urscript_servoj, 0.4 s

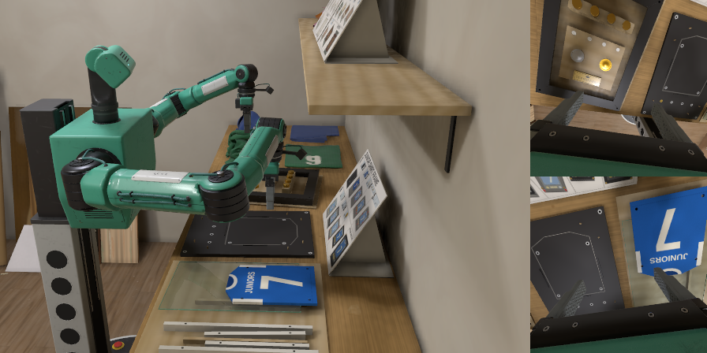R joints 95 24 -83 102 -84 98 -101, 537 -38 219, 0 0 -100, 0 -100 0, 110. L joints 62 86 -36 111 104 -110 30, 432 495 284, 2 -12 -99, 3 -99 12, 110. Torso joints 602. Base. Camera 581 -1443 831, -4 93 -36, 100 4 -1
servoj([1.6576, 0.4186, -1.4503, 1.7774, -1.4610, 1.7070, -1.7711]) # right
rq_move(0) # right
servoj([1.0761, 1.4995, -0.6311, 1.9413, 1.8118, -1.9223, 0.5226]) # left
rq_move(0) # left
set_torso([0.602])
set_base([0.000, 0.000, 0.0000])

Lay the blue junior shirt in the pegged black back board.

servoj([1.1210, 1.4192, -0.6188, 1.9210, 1.7740, -2.0103, 0.5420]) # left
set_base([0.000, 0.000, -0.0001])
